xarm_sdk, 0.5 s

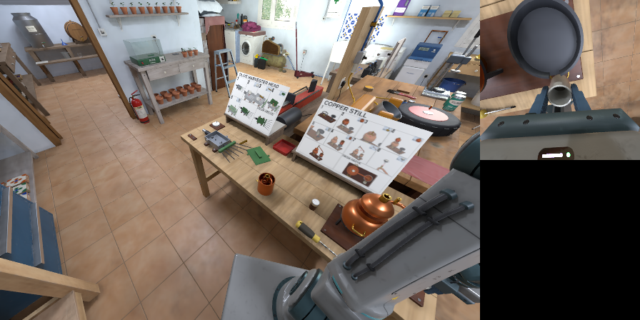R 202 -346 87, 0 0 -100, -66 -75 0, 41. Base. Camera 3 167 690, 70 15 -70, 21 -98 0
arm.set_servo_cartesian([201.9, -346.1, 87.3, -179.9, 0.0, -41.4])
arm.set_gripper_position(317)
base.move(0.0, 0.0, 0.0)

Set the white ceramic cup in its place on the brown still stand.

arm.set_servo_cartesian([212.4, -354.4, 67.5, -179.9, -0.6, -41.3])
arm.set_gripper_position(240)
